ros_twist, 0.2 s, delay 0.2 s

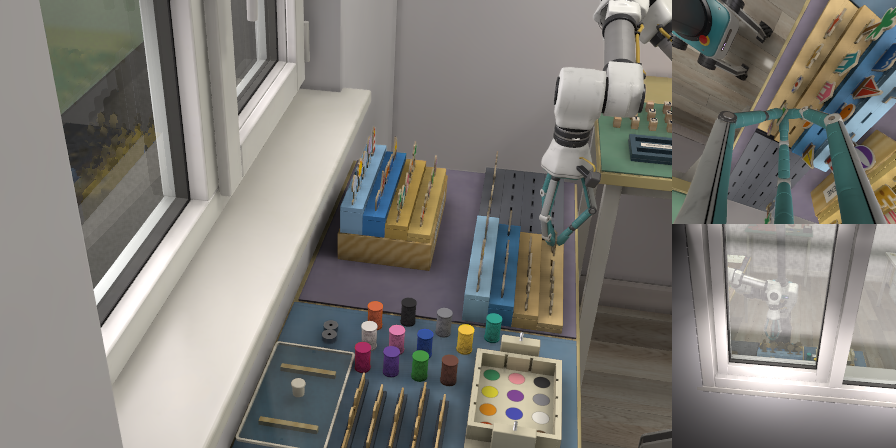R 487 14 52, 0 0 -100, 99 10 0, 0, tips 0 -8 199, 4 3 199, -4 3 199. Base. Camera 453 1395 937, 26 -80 -54, -95 -31 0

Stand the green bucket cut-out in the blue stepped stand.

twist: {linear: {x: 0.000, y: 0.000, z: 0.000}, angular: {x: 0.00, y: 0.00, z: 0.00}}
gripper: {position: 0.009}
thumb: {thumb_x: 0.000, thumb_y: 0.000, thumb_z: 0.000}
index: {index_x: 0.000, index_y: 0.000, index_z: 0.000}
middle: {middle_x: 0.000, middle_y: 0.000, middle_z: 0.000}
cmd_vel: {linear: {x: 0.000, y: 0.000}, angular: {z: 0.00}}
